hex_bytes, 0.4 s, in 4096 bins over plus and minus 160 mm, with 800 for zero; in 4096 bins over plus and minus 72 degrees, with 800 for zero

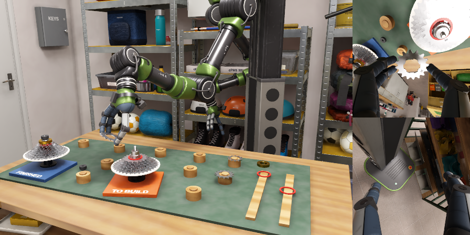R 218 508 1703, 8 82 -56, -58 -42 -70, 126, tips 0 -75 146, 12 74 147, -12 74 147. L -206 284 924, -39 92 -6, 58 20 -79, 62, tips 0 41 145, 12 -38 146, -12 -38 147. Base. Camera 1352, 0 24 97, 100 2 0

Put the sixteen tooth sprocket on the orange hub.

800800800800800800000800800800800800800800800800A719B982176A9E49C2A04800800800800800800800800800800800800
